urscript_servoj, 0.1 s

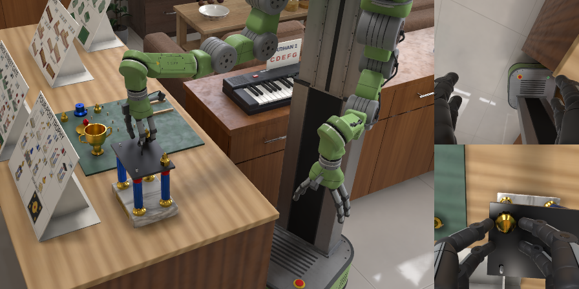R joints 14 6 72 28 128 138 40, 552 -312 974, -4 1 -100, 28 96 0, 33, tips 19 -24 147, 18 24 147, -18 24 147, -18 -24 147. L joints 10 -33 58 88 118 151 -163, 384 252 908, 0 0 -100, 0 -100 0, 126, tips 18 74 147, 18 -74 147, -18 -74 147, -18 74 147. Torso joints 761. Base. Camera 1532 731 1956, -65 -49 -58, -63 78 4
servoj([0.2405, 0.1025, 1.2482, 0.4934, 2.2345, 2.4035, 0.7024]) # right
rq_move(189) # right
set_thumb([0.019, -0.024, 0.147]) # right
set_index([0.018, 0.024, 0.147]) # right
set_middle([-0.018, 0.024, 0.147]) # right
set_ring([-0.018, -0.024, 0.147]) # right
servoj([0.1787, -0.5764, 1.0186, 1.5439, 2.0527, 2.6298, -2.8384]) # left
rq_move(0) # left
set_thumb([0.018, 0.074, 0.147]) # left
set_index([0.018, -0.074, 0.147]) # left
set_middle([-0.018, -0.074, 0.147]) # left
set_ring([-0.018, 0.074, 0.147]) # left
set_torso([0.761])
set_base([0.000, 0.000, 0.0000])

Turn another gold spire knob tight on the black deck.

servoj([0.2114, 0.0700, 1.3262, 0.4246, 2.2562, 2.3431, 0.2625]) # right
set_index([0.018, 0.025, 0.147]) # right
set_middle([-0.018, 0.023, 0.146]) # right
set_ring([-0.018, -0.023, 0.146]) # right
set_base([0.000, 0.000, 0.0001])
